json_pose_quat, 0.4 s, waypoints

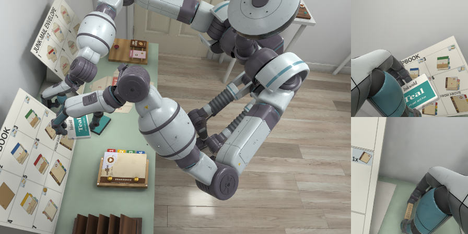R 920 -223 829, 22 30 -93, 81 -59 0, 18, tips 21 30 153, 23 85 155, 9 54 81. L 878 43 1086, 26 -7 -96, -94 21 -27, 63, tips 21 -15 153, 30 -97 155, 6 -98 154. Base. Camera 928 509 1773, -41 -42 -81, -84 52 15
{"right": {"position": [0.920, -0.223, 0.829], "rotation": [0.087, -0.876, -0.443, -0.171], "gripper": 0.018, "thumb": [0.021, 0.030, 0.153], "index": [0.023, 0.085, 0.155], "middle": [0.009, 0.054, 0.081]}, "left": {"position": [0.878, 0.043, 1.086], "rotation": [0.081, -0.619, 0.774, -0.107], "gripper": 0.063, "thumb": [0.021, -0.015, 0.153], "index": [0.030, -0.097, 0.155], "middle": [0.006, -0.098, 0.154]}, "base": [0.000, 0.000, 0.000]}

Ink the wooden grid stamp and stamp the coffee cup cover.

{"right": {"position": [0.907, -0.214, 0.873], "gripper": 0.004, "thumb": [0.023, 0.051, 0.148], "index": [0.026, 0.065, 0.149], "middle": [0.009, 0.056, 0.079]}, "left": {"position": [0.877, 0.043, 1.086], "gripper": 0.048, "thumb": [0.022, -0.035, 0.151], "index": [0.030, -0.084, 0.153], "middle": [0.006, -0.091, 0.153]}}
